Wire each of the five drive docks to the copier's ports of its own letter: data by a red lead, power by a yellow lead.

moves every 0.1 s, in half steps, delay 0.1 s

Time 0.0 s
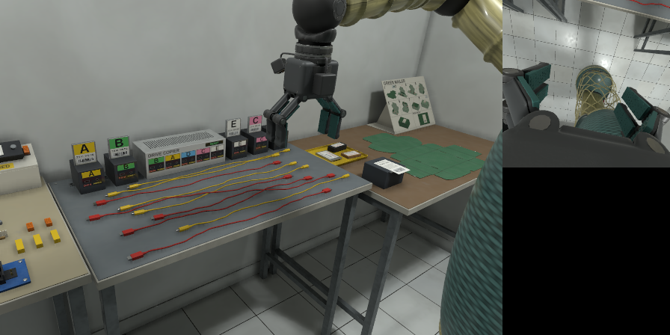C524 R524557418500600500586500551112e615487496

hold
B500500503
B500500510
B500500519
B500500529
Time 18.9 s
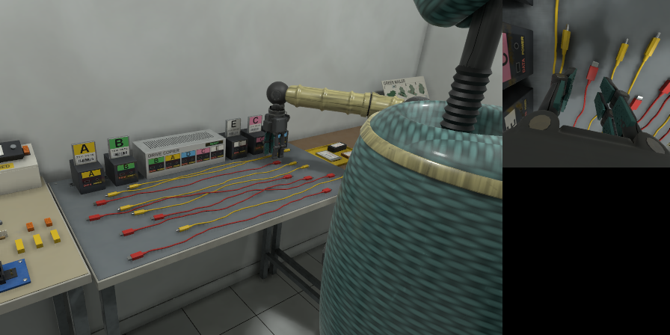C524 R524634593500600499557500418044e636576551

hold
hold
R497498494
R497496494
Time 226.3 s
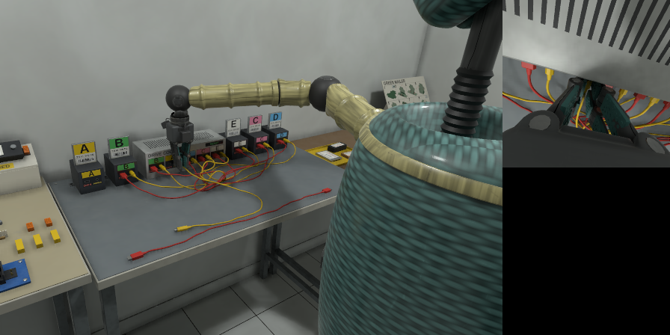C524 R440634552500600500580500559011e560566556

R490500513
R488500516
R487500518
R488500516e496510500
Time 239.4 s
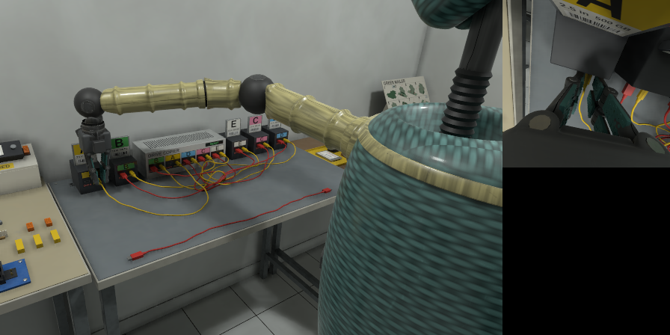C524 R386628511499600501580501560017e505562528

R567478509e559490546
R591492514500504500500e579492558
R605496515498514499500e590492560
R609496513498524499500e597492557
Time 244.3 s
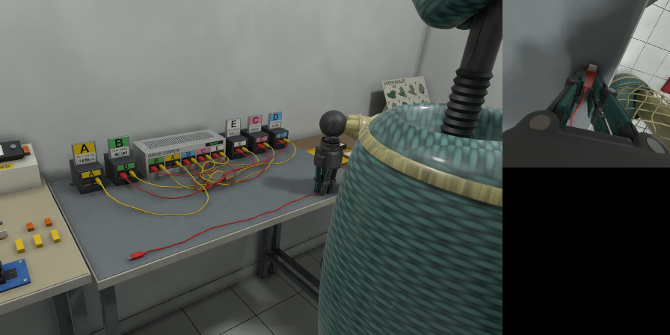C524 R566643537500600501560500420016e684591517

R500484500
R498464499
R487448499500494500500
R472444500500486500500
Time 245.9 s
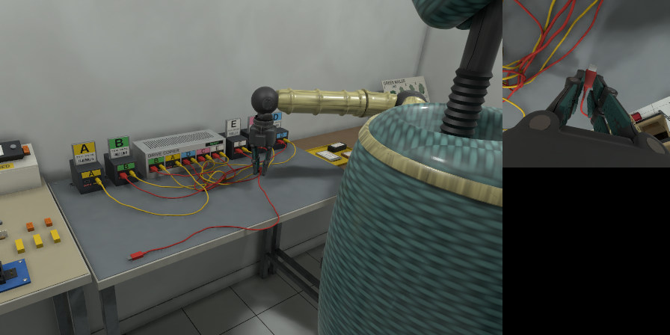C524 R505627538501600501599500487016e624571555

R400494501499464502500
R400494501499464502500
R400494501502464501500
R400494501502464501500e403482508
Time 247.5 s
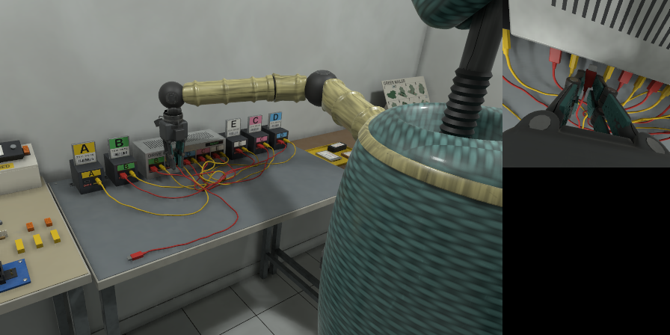C524 R436631546500600500580500560016e556562554

R498512503
hold
R501498498
hold
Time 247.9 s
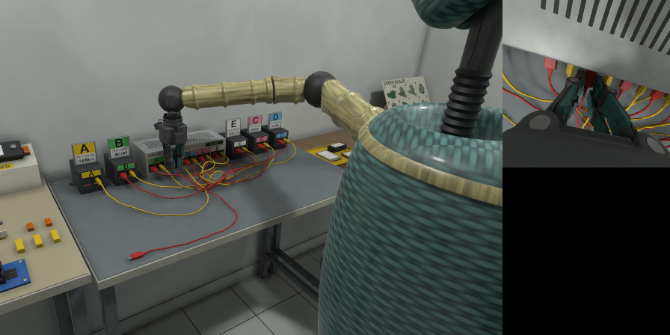C524 R436633546500600500580500560016e555563554

hold
R497500501
R496500502
R495500504
R494498506
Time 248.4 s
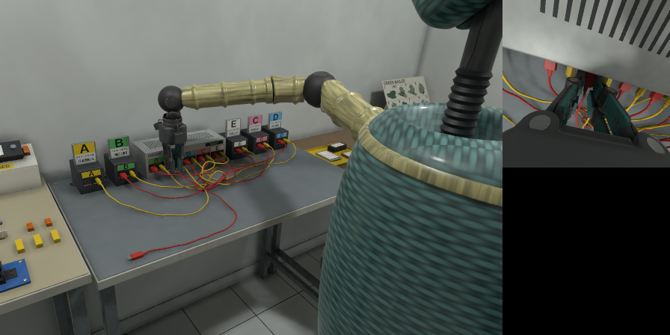C524 R435633547500600500580500560016e555563554

R493498508
R493498508
R492498509
R491498511
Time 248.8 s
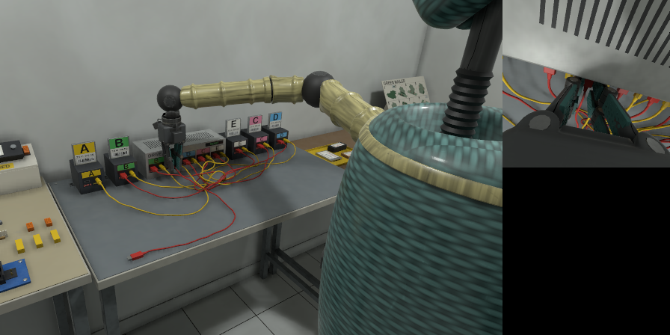C524 R434633548500600499580500560016e553563554

R490500513
R490500513e500508500
R490498513
R488500516
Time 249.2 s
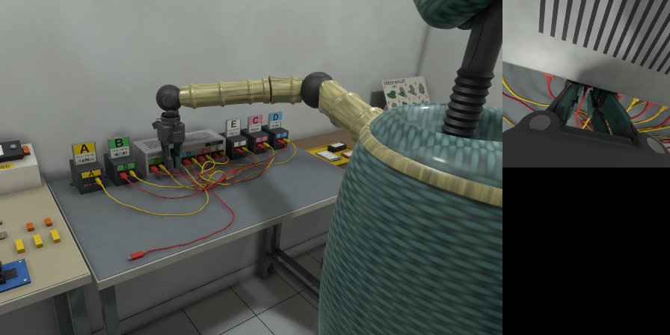C524 R434633549501600499580500560016e553564554

R499502502502500501500
hold
R499500502
hold
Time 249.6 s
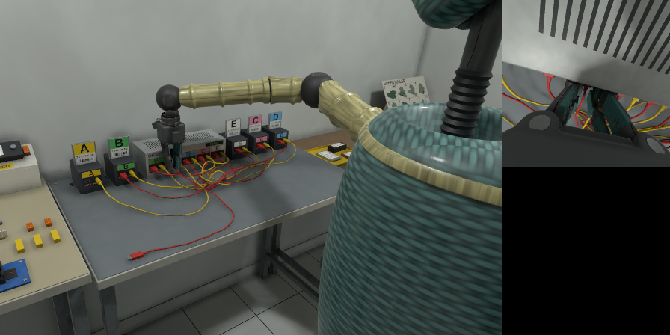C524 R434633549501600499580500560016e553563554

hold
hold
R500500500500500500500
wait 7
R500500500500500500510
R500500500500500500506
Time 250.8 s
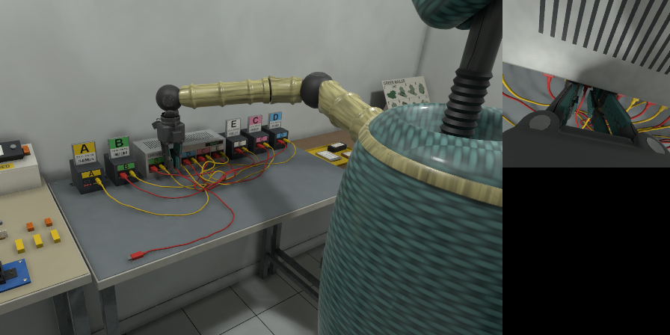C524 R434633549501600499580500560016e553563554

hold
hold
R501498498
R501484498502500501500
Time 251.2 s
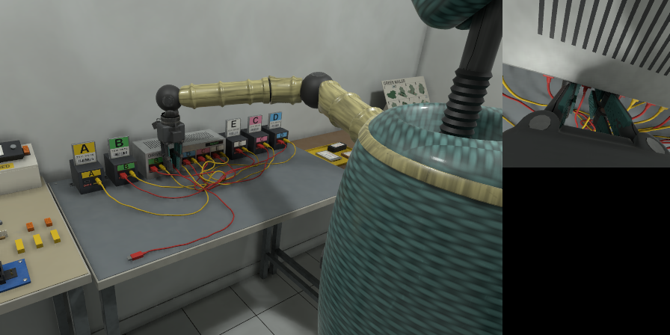C524 R434633549501600499580500560022e553563554

R502468497502500504500
R501460482
R502460464502500501522
R502474441501494498500e497492498
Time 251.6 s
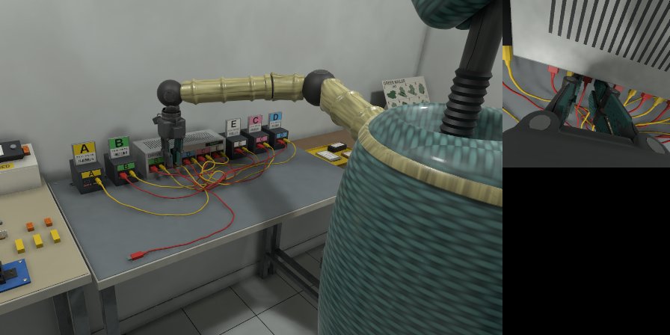C524 R434627547499600500580501560022e554560554

R503486423500484500500e492496498
R503496416500474500500e492498498
R503496416500466500500e490496497
R503498416498462499500e484500495
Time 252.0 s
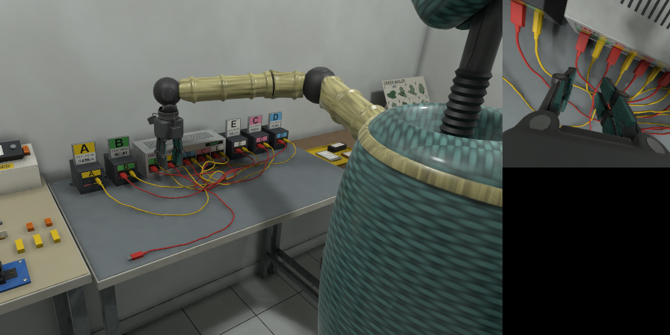C524 R435624531499600501570500571044e553559553

R502500418498460499500
R502502418498460499500
R502504418500462500500e481498493
R502504418500462500500e475506492
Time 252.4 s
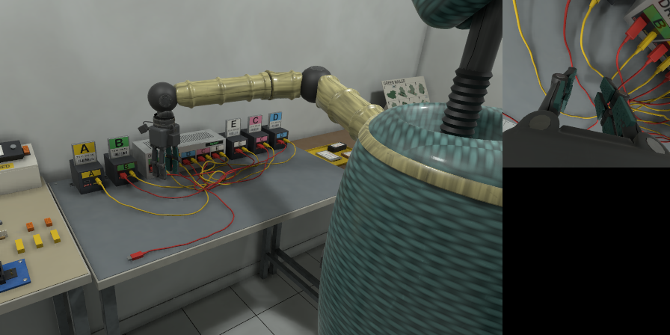C524 R435624513499600500546500589044e548558552

R504506419498462499500
R504508419498462499500
R503508416499460502500
R503506416499460502500e468504488
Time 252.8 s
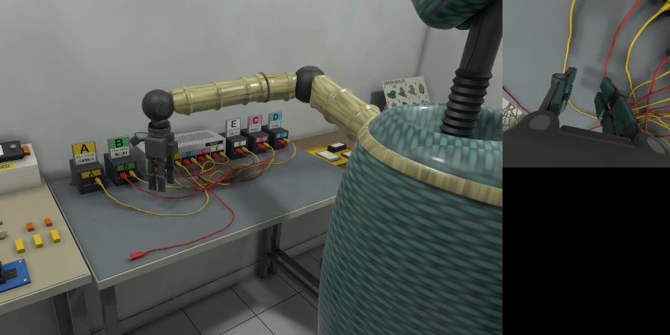C524 R436626495499600500519500598044e542558549

R504506419498462499500e464506486
R504508419498462499500e464504486
R504506419500462500500e458500480
R504506419500462500500e458500480
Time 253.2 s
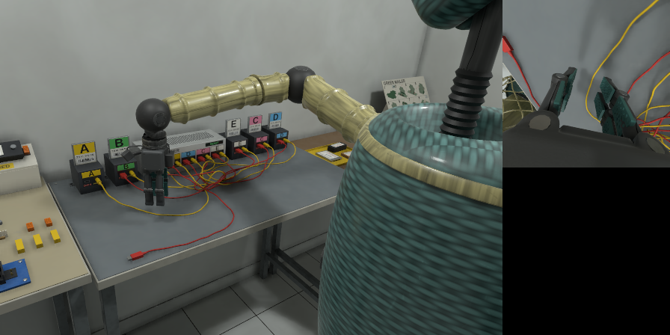C524 R437628477499600500489500599044e534558546

R502508418498462499500e458504480
R502506418498462499500e454500475
R504506419500462500500e456502476
R504506419499462502500e455500474
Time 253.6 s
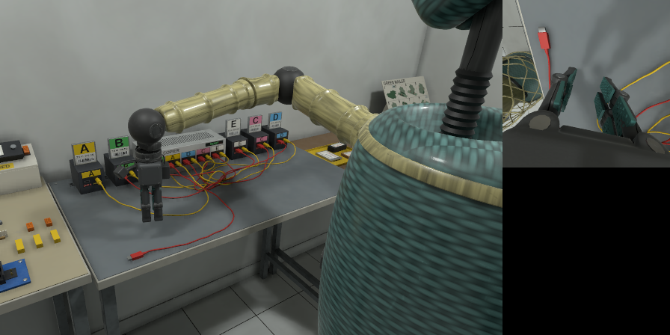C524 R437629459499600499461500592044e524559541

R503506420497462501500e453502470
R503506435498472499500e460504474
R502504453500486500500e470502480
R502502473500494500500
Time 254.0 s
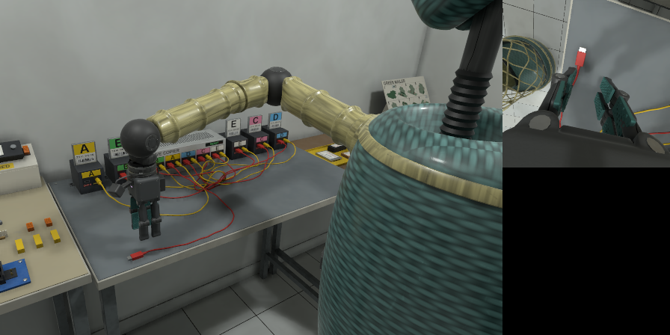C524 R438630444499600499441500581044e515559535

hold
hold
R497518494500500500482
R494536487500502500500
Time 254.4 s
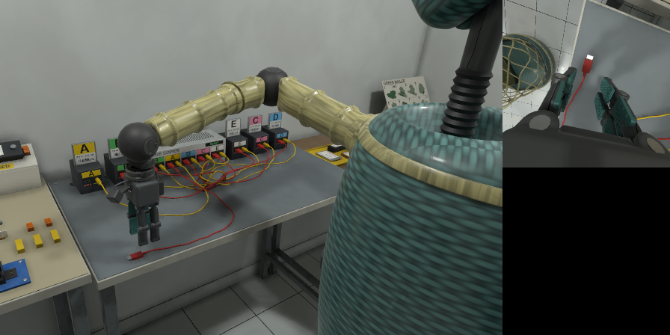C524 R438631442499600499440500580044e514559534

R494546487e483526490
R495544493e490528497
R499536497
R500524500
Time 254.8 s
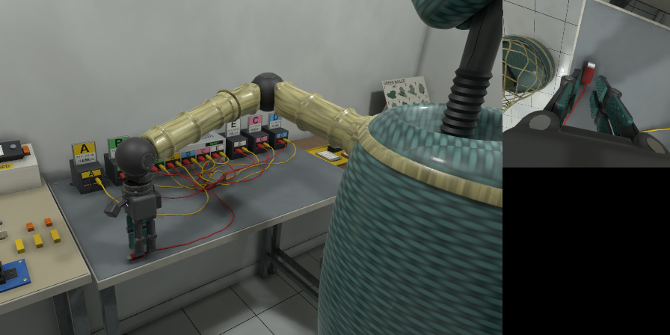C524 R437641440499600499440501580026e511564533

R501510498
R501502498
R500502500500500500474
hold
